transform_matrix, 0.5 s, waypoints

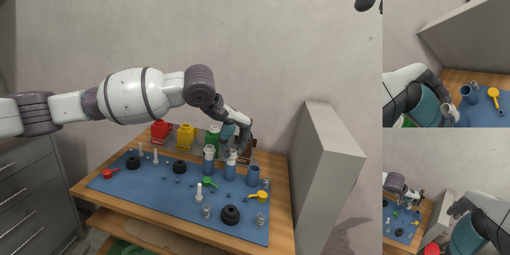R 521 -330 509, 0 0 -100, 100 0 0, 119, tips 21 -14 152, 30 130 154, 6 130 155. L 811 -144 121, 4 -2 -100, -84 54 -4, 22, tips 22 -36 153, 30 -77 154, 6 -80 155. Camera 255 -270 472, 80 40 -44, 46 -89 2
right matrix: 0.000 1.000 0.000 0.521 1.000 0.000 0.003 -0.330 0.003 0.000 -1.000 0.509; gripper: 0.119; thumb: 0.021 -0.014 0.152; index: 0.030 0.130 0.154; middle: 0.006 0.130 0.155
left matrix: -0.539 -0.842 0.038 0.811 -0.842 0.539 -0.020 -0.144 -0.003 -0.043 -0.999 0.121; gripper: 0.022; thumb: 0.022 -0.036 0.153; index: 0.030 -0.077 0.154; middle: 0.006 -0.080 0.155

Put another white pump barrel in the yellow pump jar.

right matrix: 0.000 1.000 0.000 0.520 1.000 0.000 0.003 -0.330 0.003 0.000 -1.000 0.509
left matrix: -0.528 -0.848 0.041 0.822 -0.849 0.528 -0.022 -0.122 -0.003 -0.046 -0.999 0.204; gripper: 0.007; thumb: 0.023 -0.047 0.151; index: 0.030 -0.070 0.152; middle: 0.006 -0.075 0.153
